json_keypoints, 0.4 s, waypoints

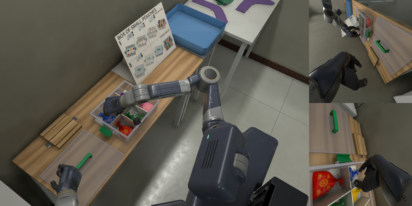R 562 -164 97, 25 -23 -94, 70 71 1, 15, tips 15 26 124, 15 68 125, 6 44 74, -10 41 66, -22 39 59. L 497 201 193, 82 7 -57, -9 100 0, 24, tips 15 -20 124, 15 -74 126, 6 -43 74, -10 -40 66, -21 -39 60. Base. Camera 99 337 1086, 28 -54 -79, -83 -55 9
{"right": {"points": [531.9, -136.2, 210.0, 549.6, -176.5, 97.0, 574.3, -151.5, 97.5], "thumb": [15.0, 25.5, 124.1], "index": [15.4, 67.5, 125.1], "middle": [6.5, 43.8, 74.3], "ring": [-9.9, 40.6, 65.9], "little": [-21.6, 39.1, 59.1]}, "left": {"points": [399.4, 192.8, 262.0, 495.6, 223.2, 193.4, 499.3, 179.3, 193.3], "thumb": [14.8, -19.6, 124.4], "index": [15.0, -74.1, 125.7], "middle": [6.5, -43.4, 74.3], "ring": [-9.7, -40.2, 65.8], "little": [-21.4, -39.3, 59.5]}, "base": [0.0, 0.0, 0.000]}

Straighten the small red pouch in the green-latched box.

{"right": {"points": [516.0, -121.9, 211.0, 508.9, -167.5, 98.8, 542.7, -157.1, 98.0], "thumb": [15.1, 25.3, 124.2], "index": [15.3, 67.4, 125.1], "middle": [6.4, 43.7, 74.3], "ring": [-9.9, 40.7, 65.4], "little": [-21.4, 39.1, 59.1]}, "left": {"points": [399.5, 192.5, 261.9, 495.7, 223.0, 193.3, 499.4, 179.0, 193.3], "thumb": [14.9, -19.5, 124.4], "index": [15.0, -74.2, 125.7], "middle": [6.4, -43.4, 74.3], "ring": [-9.7, -40.1, 65.6], "little": [-21.4, -39.3, 59.0]}}
